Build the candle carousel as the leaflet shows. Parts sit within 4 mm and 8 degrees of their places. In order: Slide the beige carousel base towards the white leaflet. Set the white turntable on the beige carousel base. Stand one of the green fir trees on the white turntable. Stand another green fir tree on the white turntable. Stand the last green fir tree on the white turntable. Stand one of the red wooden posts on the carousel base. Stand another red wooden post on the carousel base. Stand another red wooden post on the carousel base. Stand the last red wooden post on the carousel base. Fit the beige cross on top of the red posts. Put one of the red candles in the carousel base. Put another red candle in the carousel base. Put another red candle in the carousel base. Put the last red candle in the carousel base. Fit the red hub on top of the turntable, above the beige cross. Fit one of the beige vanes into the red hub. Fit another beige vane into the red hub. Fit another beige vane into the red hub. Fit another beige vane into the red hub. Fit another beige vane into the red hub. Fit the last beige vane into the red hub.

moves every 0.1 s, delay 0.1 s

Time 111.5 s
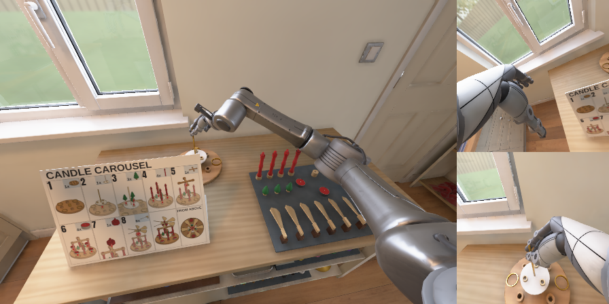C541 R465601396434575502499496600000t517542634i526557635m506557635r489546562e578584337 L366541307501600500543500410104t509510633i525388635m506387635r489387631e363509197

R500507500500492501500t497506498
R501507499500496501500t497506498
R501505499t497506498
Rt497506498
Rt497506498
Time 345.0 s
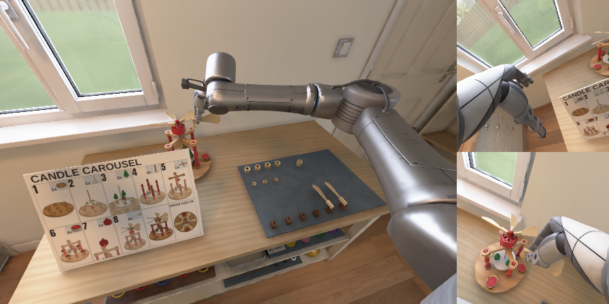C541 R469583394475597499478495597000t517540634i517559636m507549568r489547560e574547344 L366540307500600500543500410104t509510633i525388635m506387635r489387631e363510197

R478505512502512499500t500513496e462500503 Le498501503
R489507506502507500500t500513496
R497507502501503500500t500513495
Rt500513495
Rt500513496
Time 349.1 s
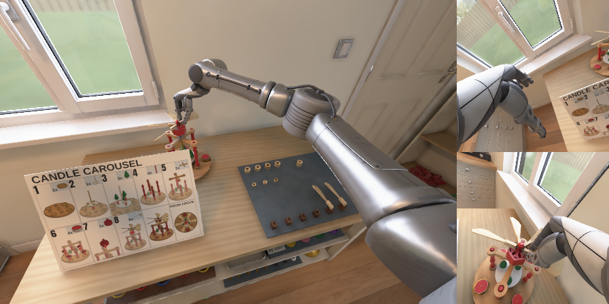C541 R453593406483597480413495549000t517540634i517559636m507549568r489547560e549552344 L367541307501600500543500410104t509510633i525388635m506387635r489387631e363510196

Rt498513496
Rt498513496
Rt498513496
Rt498513495
Rt499510496i502490496
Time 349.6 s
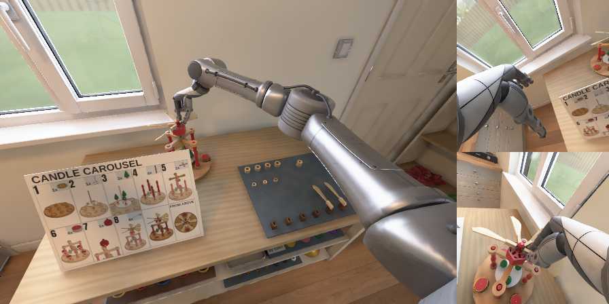C541 R453594406484597480411495546000t517540634i517559636m507549568r489547560e547552344 L367541307501600500543500410104t509510633i525388635m506387635r489387631e363510196

Rt500503499i501496499
Rt500500501i500501500
Rt500499500
Ri500501500
Rt500499500i500501500
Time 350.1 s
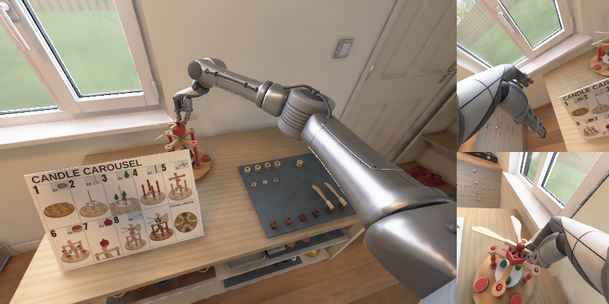C541 R453594406484597480412495546000t516538635i517561636m507549568r489547560e547552344 L367541307501600500543500410104t509510633i525388635m506387635r489387631e363510196

Rt499497500i499503500
Rt499496500i499504500
Rt499498500i499504500m500500502r500499502
Rm500499505r500498505
R501498498t500501500m500497506r500499506
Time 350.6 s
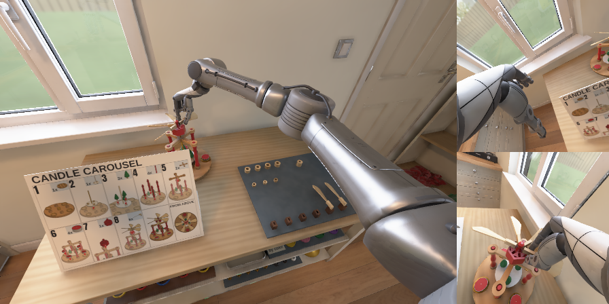C541 R453594406484597480412495546006t516535635i517564636m507549568r489547561e547552344 L367541307501600500543500410104t509510633i525388635m506387635r489387631e363510196

R501495498m500499507r500499506
R502490498r500499505
R502481498m499501505r500498504
R503475498m499500502
R510475495500499501500m500500502e508485500
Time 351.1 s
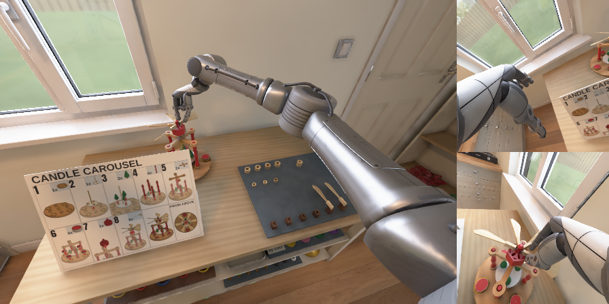C541 R453589406484597480411495546005t516536635i517566636m507547577r489544570e547550344 L367541307501600500543500410104t509510633i525388635m506387635r489387631e363510196

R519480490500497501500m500500502e519489502
R532491484500495500500
R542503478500494500500
R548510476499493500500
R550513475499493500500
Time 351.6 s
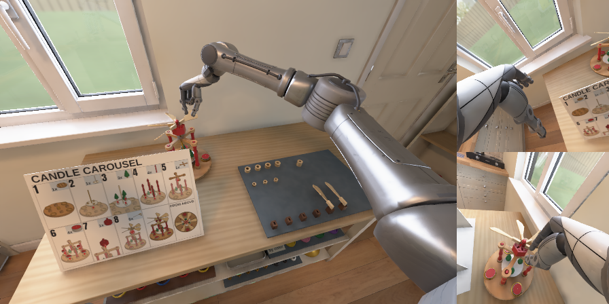C541 R466582400485597480409494541005t516536635i517566636m507547580r489543571e564547345 L367540307501600500543500410104t509510633i525388635m506387635r489387631e363510197

R550514475499493500500
R550515474499492500500e547509488
R550515474499492500500
R551515475499492500500
R551515475498492500500
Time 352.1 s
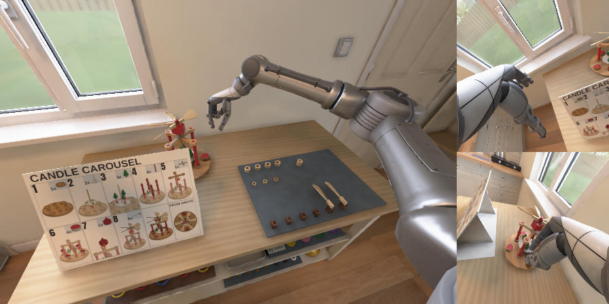C541 R492589387487597479404494528005t516536635i517566636m507547580r489543571e592551339 L366540307501600500543500410104t509510633i525388635m506387635r489387631e363510197

R550515475498492500500
R551515475499492499500
R550515475499493499500e536501476
R550516475499493500500
R551516476499492500500
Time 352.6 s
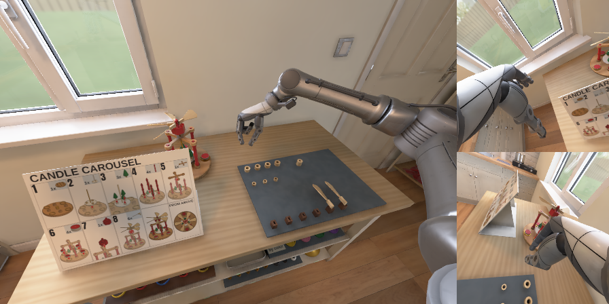C541 R519598374491597476401494515005t516536635i517566636m507547580r489543571e614555327 L366540307501600500543500410104t509510633i525388635m506387635r489387631e362510197

R551517477499491500500
R551518478499492500500
R550519478499492499500
R550519478499492499500e521498475
R550519479499492500500e519496476
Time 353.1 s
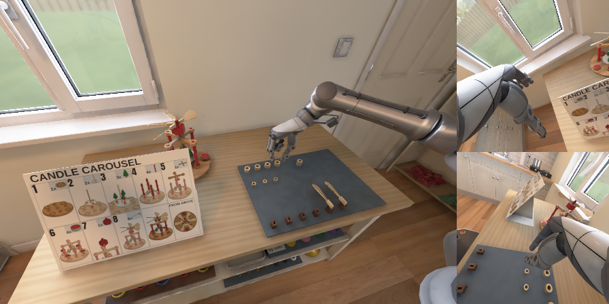C541 R544606363494597475400494502005t516536635i517566636m507547580r489543571e631556312 L366540307501600500543500410104t509510633i525388635m506387635r489387631e362510197

R550519479499492500500e517495477
R550519478499492499500
R550518479500492499500
R549521478499491500500
R546523478499492500500
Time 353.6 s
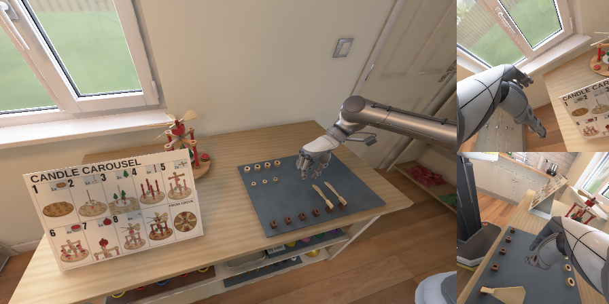C541 R574618351498597475401494486005t516536635i517566636m507547580r489543571e641553298 L366540307501600500543500410104t509510633i525388635m506387635r489387631e362510197

R538524480500493499500
R529524484500494499500
R517518489
R508511494
R503505498500499499500
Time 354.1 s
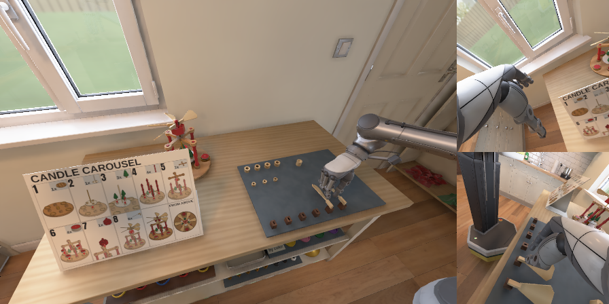C541 R592630343501597474403494475005t516536635i517566636m507547580r489543571e645554291 L366540307501600500543500410104t509510633i525388635m506387635r489387631e362510197

hold
hold
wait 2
R499499499
R498499499
hold
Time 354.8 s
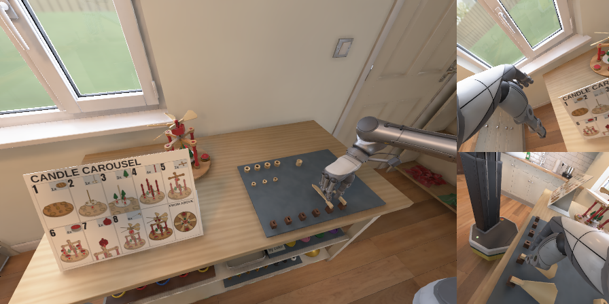C541 R593631342502596474404495474005t516536635i517566636m507547580r489543571e645555291 L366540307500600500543500410104t509510633i525388635m506387635r489387631e362510197

hold
hold
R500502499t500498500i500501500
R500505499
R500509499
R500513499
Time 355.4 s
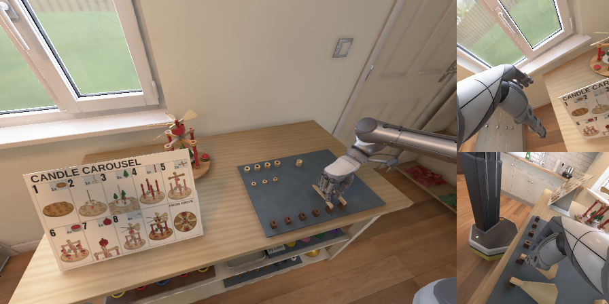C541 R592633342502596474404495474006t516534635i517566636m507547580r489543571e645556291 L366540307500600500543500410104t509510633i525388635m506387635r489387631e362510197

R500513499
R501510499500500500500
R500507499
hold
R500501499
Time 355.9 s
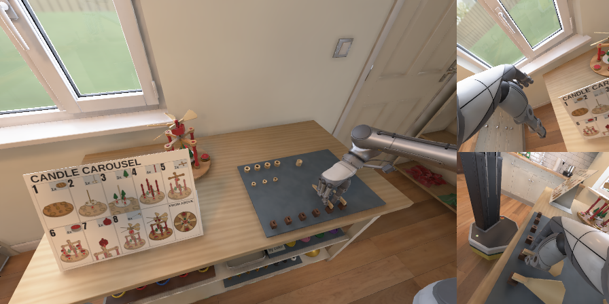C541 R592639342502596473404495474007t516534635i517566636m507547580r489543571e644559292 L366540307500600500543500410104t509510633i525388635m506387635r489387631e362510197

hold
hold
hold
Rt501505500i501494500
Rt501506500i501493500
Rt501506500i501492499
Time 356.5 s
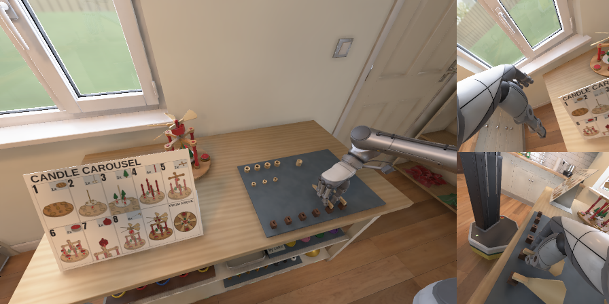C541 R592639342502596474404495474003t516536635i517564636m507547580r489543571e644560292 L366540307500600500543500410104t509510633i525388635m506387635r489387631e362510197

Rt501505500i501493499
Rt500503499i500496499
Rt501507497i501491497m500500498r500501499
Rt501512495i502487495m500500496r500500497
Rt501514495i502486494r500500497
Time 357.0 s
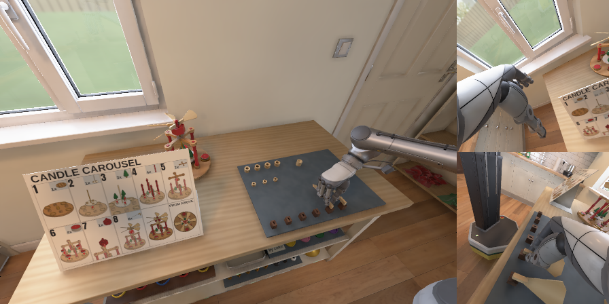C541 R592639342502596474404495474000t517539634i517559636m507547579r489544570e644560292 L366540307500600500543500410104t509510633i525388635m506387635r489387631e362510197

R500497499t501513496i502487495m500500497r500500497
R500493499t501513496m500500497r500500497
R500486499t501513496m500500497r500500497e500490501
R500478499t501513496m500500497r500501497
R497471501500501500500t501513496m500500497r500501497
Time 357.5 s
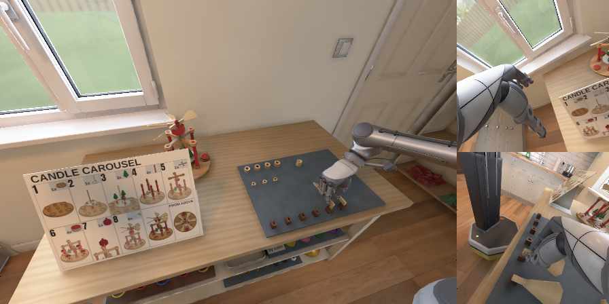C541 R592635342502596474404495474000t517540634i517559636m507547574r489543565e645557291 L366540307500600500543500410104t509510633i525388635m506387635r489387631e362510197

R492468504500503500500t501513496m500500497r500501497
R483467508500506500500t501513496m500500497
R473469512500510500500t501512496m500500497r500501498
R463472515500513500500t501512496m500501497
R457476517500515501500t501513496r500502499
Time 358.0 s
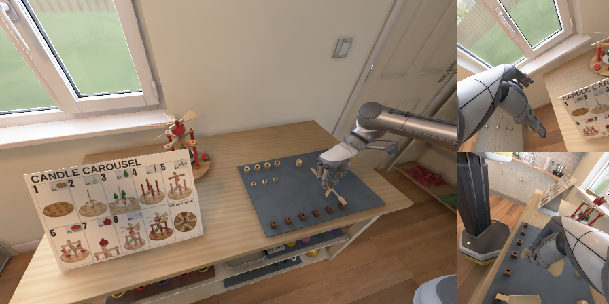C541 R583619347500596474401496486000t517540634i517559636m507548569r489545561e645551292 L366540307500600500543500410104t509510633i525388635m506387635r489387631e362510197

R454479517500516501500t501513496
R453481517500517501500t501513496e492499513
R452481517501518501500t501513496e491498516
R452481517501518500500t500513496e490499516
R452481517501518500500t500512496e488501519
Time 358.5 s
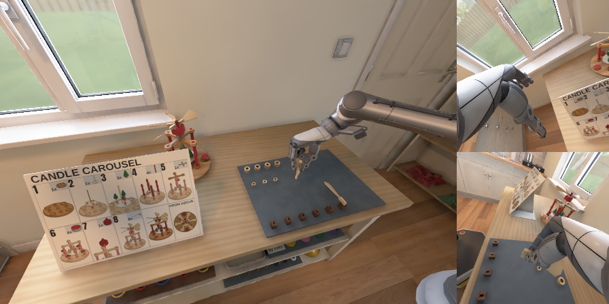C541 R557608356491596475402496517000t517540634i517559636m507548568r489547560e641550299 L366540307500600500543500410104t509510633i525388635m506387635r489387631e362510197

R451481517501518501500t500513496e486500521
R451483518501518501500t500513496
R452485520502519501500t500513496
R452486521502519501500t500513496
R452486521501520500500t500513496
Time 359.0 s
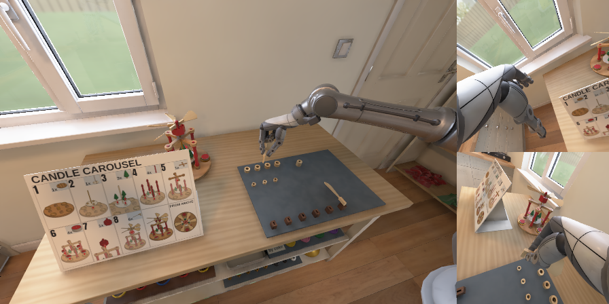C541 R530599367484597480413496549000t517540634i517559636m507548568r489547560e632550311 L366541307500600500543500410104t509510633i525388635m506387635r489387631e362510197

R452486522501520500500t500513496
R452487522502520500500t500513495
R452487522502520500500t500513495
R453487522502521500500t500512496
R453487522502521500500t500512496
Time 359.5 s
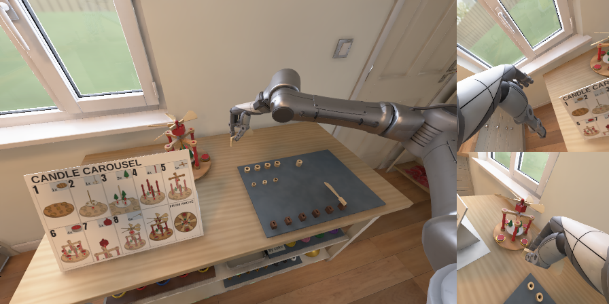C541 R503592379478597487436496577000t517540634i517559636m507548568r489547560e614553327 L366541307500600500543500410104t509510633i525388635m506387635r489387631e362510197

R452486522501520500500t500512496
R452487522501520500500t500513496e445498525
R452487522502520500500t500513496
R452488522502520500500t500513496
R453489522501520500500t500513496
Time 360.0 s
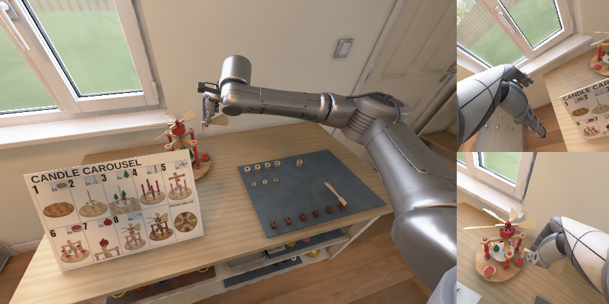C541 R477584391475597496469496595000t517540634i517559636m507548568r489547560e586553341 L366541307500600500543500410104t509510633i525388635m506387635r489387631e363510197

R457494519501519499500t500513496
R465501515501516499500t500513496
R477505509502511500500t500513496
R489508505502506500500t500513496e479502501
R497506502t500513496
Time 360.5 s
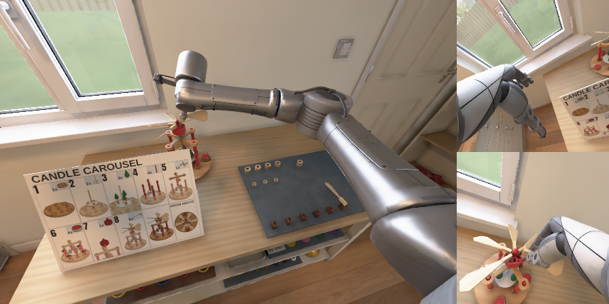C541 R458584400476597504496495600000t517540634i517559636m507548568r489547560e558552345 L367541307501600500543500410104t509510633i525388635m506387635r489387631e363510197

R501502500t500513495
Rt500513495
R501500499t500512496
Rt500512496
Rt500512496
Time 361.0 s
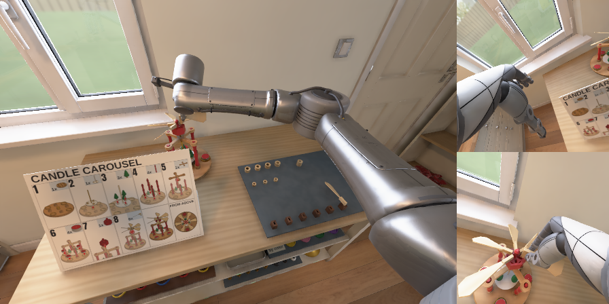C541 R457585400476597505497495600000t517540634i517559636m507548568r489547560e556552345 L367540307501600500543500410104t509510633i525388635m506387635r489387631e363510197

Rt500513496
R503499499t500513496
Rt500513496
Rt500513496
Rt500513496
Rt500513496
Rt500513496
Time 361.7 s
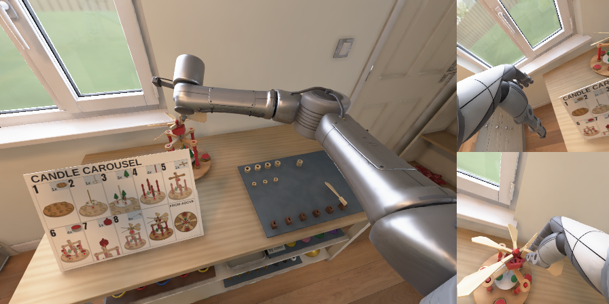C541 R458585400476597505497495600000t517540634i517559636m507548568r489547560e556552345 L367540307501600500543500410104t509510633i525388635m506387635r489387631e363510197

R501499499499501499500t500513496
R500500499498501499500t500513495
R499501500498500498500t500513495
R498502500497500497500t500513496
R498504499497501497500t499512496
R499505499498501497500t499513496
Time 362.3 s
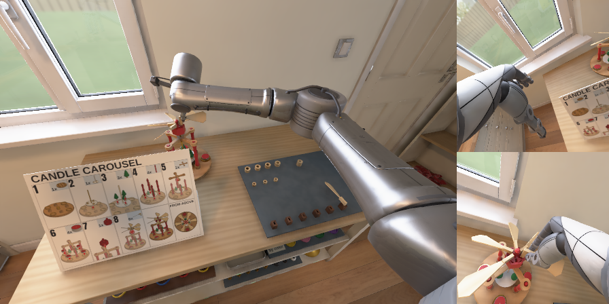C541 R457586400479598501498499600000t517540634i517559636m507548568r489547560e553551345 L367540307501600500543500410104t509510633i525388635m506387635r489387631e363510197

R500507499t499513496
R501508499t499513496
R502509498t499513496
R502508498t499513495
R502506499t499513495
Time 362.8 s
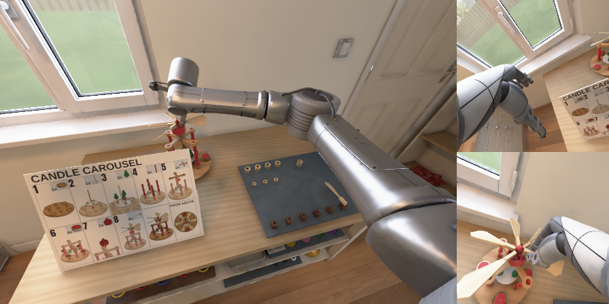C541 R456591400482598499499501600000t517540634i517559636m507548568r489547560e551553345 L367540307501600500543500410104t509510633i525388635m506387635r489387631e363510197

R502503499500499501500t499513496
R502501500501493502500t499513496
R503499502502486504500t499513496
R503498504502480505500t499513496
R503499505502477505500t499513496e518503500
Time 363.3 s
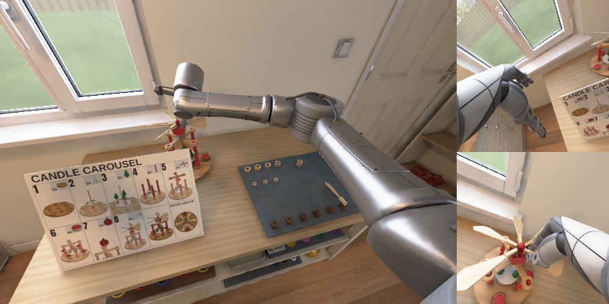C541 R457593401479598498488499599000t517540634i517559636m507548568r489547560e555555345 L367540307501600500543500410104t509510633i525388635m506387635r489387631e363510197

R500499505501474503500t499513496e510500500
R498499506501472502500t499513495e502496501
R497498506500472501500t499513495e495496500
R497498506500472501500t499513495e487495501
R496498505500473501500t499513496e479496501
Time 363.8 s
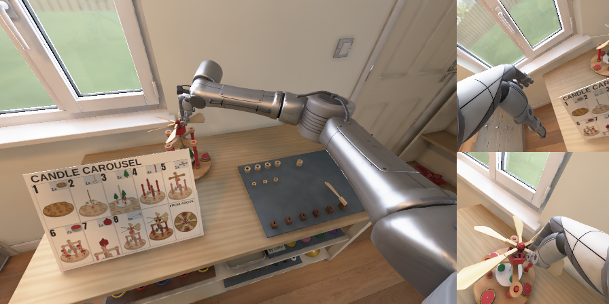C541 R456593404478597489443497582000t517540634i517559636m507548568r489547560e559555345 L367540307501600500543500410104t509510633i525388635m506387635r489387631e363510197

R496498504500475500500t499513496
R497499503501479500500t499513496
R497500502501483501500t499513496
R499500500500490500500t499513496
Rt499513496
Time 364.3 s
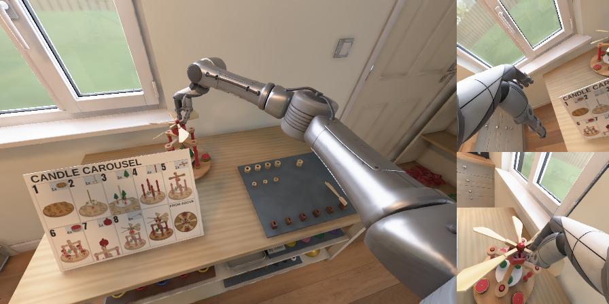C541 R453593406484597480414496550000t517540634i517559636m507548568r489547560e548553344 L367540307501600500543500410104t509510633i525388635m506387635r489387631e363510197

Rt499513496
Rt499513495
Rt499513495
Rt499510497i502490497
Rt500503499i501497499
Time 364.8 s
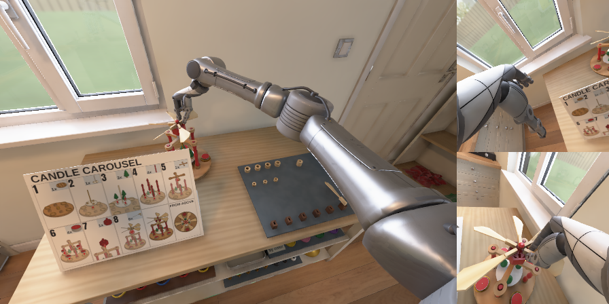C541 R453593406485597480412497548000t517540634i517559636m507548568r489547560e546553344 L367540307501600500543500410104t509510633i525388635m506387635r489387631e363510197

Rt500499500i500500499
Ri500501500
Rt500499500
Ri500501500
Rt499497500i499503499
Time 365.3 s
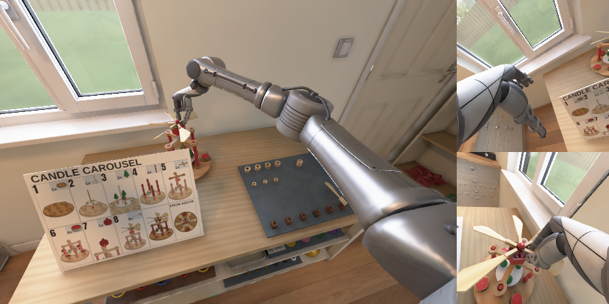C541 R453593406485597480412497548000t516538634i518561636m507548568r489547560e546553344 L367540307501600500543500410104t509510633i525388635m506387635r489387631e363510197

Rt499496500i499504499
Ri499503500
Rt500499500i500503500m500499505r500498505
R502498499t500502500i500501500r500497507
R502495499m500499508r500497507
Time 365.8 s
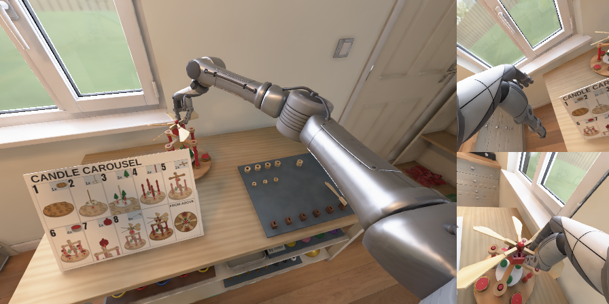C541 R453593406485597480412497548006t516534634i517565635m507548569r489546562e546553344 L367540307501600500543500410104t509510633i525388635m506387635r489387631e363510197

R501490498r500499506
R501481498m500501504
R503474498500499501500m500500502
R510473495m500500502r500500501
R519478491500498500500m500500502
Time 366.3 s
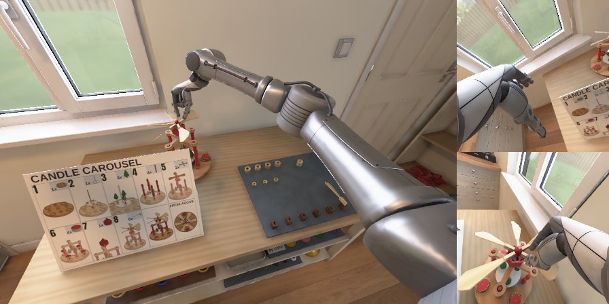C541 R453586406485597480412496547004t516536634i517565635m507547577r489544571e546550344 L367540307501600500543500410104t509510633i525388635m506387635r489387631e363510197

R532488486500496500500m500500502e535496501
R543499482500494500500
R550507480500493500500
R552512478499493500500
R551514478499493500500
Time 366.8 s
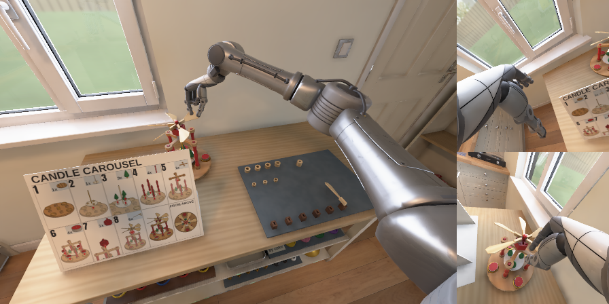C541 R471582399487597480408496540004t516536634i517565635m507547580r489543571e568550345 L367540307501600500543500410104t509510633i525388635m506387635r489387631e363510197

R551514478499493500500
R552514478498493500500e545508486
R552514478498492500500
R552513478499492500500
R552514478499493500500
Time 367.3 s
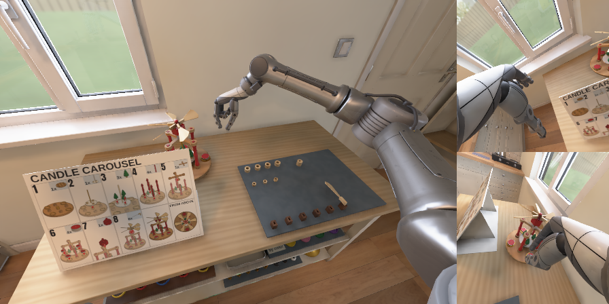C541 R499589387489597478404496528004t516536634i517565635m507547580r489543571e595555338 L366540307501600500543500410104t509510633i525388635m506387635r489387631e363510197

R552514478499493500500
R552514478499493500500
R552514478499493500500
R551514478499492500500e531502475
R551515478499492500500e529498475
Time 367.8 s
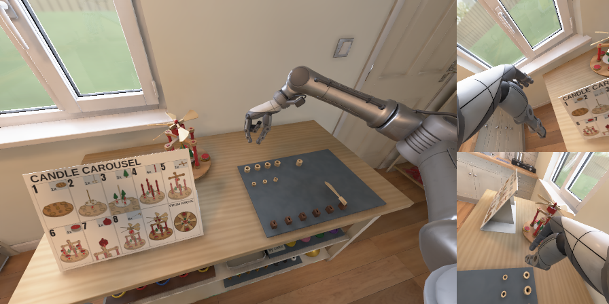C541 R526597376492597477401495516004t516536634i517565635m507547580r489543571e617559325 L366540307501600500543500410104t509510633i525388635m506387635r489387631e362510197

R551515479499493500500
R551516479498493500500
R551516479499492500500
R551517480499492499500
R551517480499492499500
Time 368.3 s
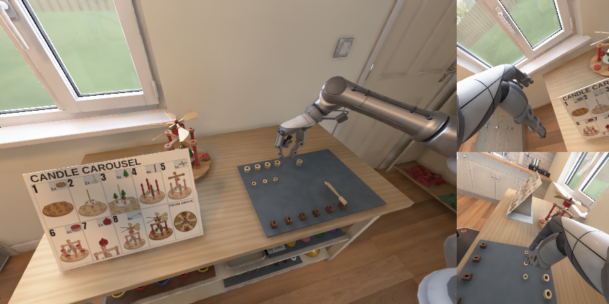C541 R554605365494597475400495502004t516536634i517565635m507547580r489543571e633558310 L366540307501600500543500410104t509510633i525388635m506387635r489387631e362510197

R551518479499493500500
R551518479499493500500e516493476
R551517479499492500500e513492479
R550518480499492500500
R548521480499492499500
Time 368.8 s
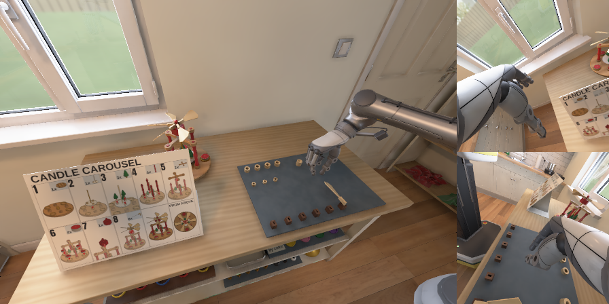C541 R582615355498597474401495488004t516536634i517565635m507547580r489543571e642556296 L366540307501600500543500410104t509510633i525388635m506387635r489387631e362510197

R546524481499493499500
R539526483500494499500
R529525487500495499500
R518519492499496500500
R509512496
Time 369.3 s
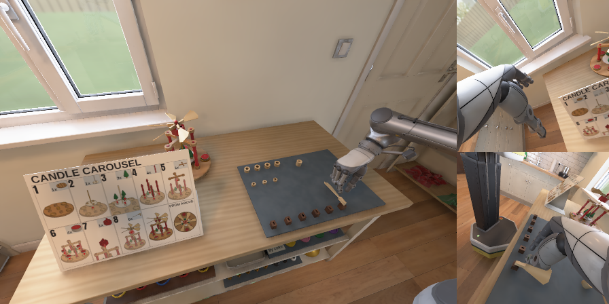C541 R604628346501597474403495476004t516536634i517565635m507547580r489543571e646557289 L366540307500600500543500410104t509510633i525388635m506387635r489387631e362510197

R503505498500499499500
hold
hold
hold
hold
